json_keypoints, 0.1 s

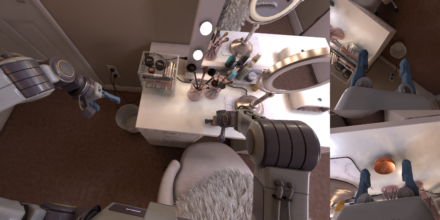R 452 -211 757, 25 6 -97, -24 97 0, 72. L 368 249 979, 2 -30 -95, -37 89 -29, 72. Base. Camera 215 10 1412, 36 6 -93, 17 -98 0
{"right": {"points": [422.6, -218.5, 873.1, 463.4, -255.7, 757.1, 440.9, -166.5, 757.1]}, "left": {"points": [365.5, 284.5, 1093.8, 351.3, 289.3, 966.1, 385.0, 207.9, 992.4]}, "base": [0.0, 0.0, 0.000]}

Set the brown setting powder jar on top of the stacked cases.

{"right": {"points": [421.8, -218.4, 869.9, 462.8, -255.7, 754.0, 440.3, -166.4, 753.9]}, "base": [0.0, -0.1, 0.000]}
